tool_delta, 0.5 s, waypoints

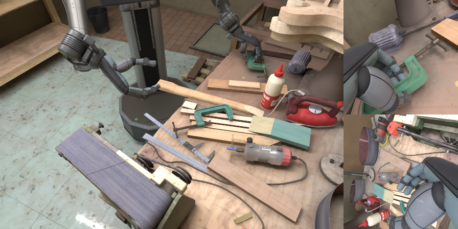R -91 457 577, 94 17 30, 9 72 -69, 55, tips 18 19 148, 25 92 149, 5 92 149, -15 93 145, -33 95 130. L 381 771 1062, 13 98 -15, -96 16 24, 20, tips 18 -38 148, 25 -77 149, 4 -75 149, -15 -74 145, -33 -73 129. Camera 1495, -5 75 66, 100 7 0

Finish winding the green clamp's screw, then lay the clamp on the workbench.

R500499500500500500501t500500500i500500500m500500500r500500500l500500500 L501502519500497497485t501470489i500519493m501506497r500503499l500500500
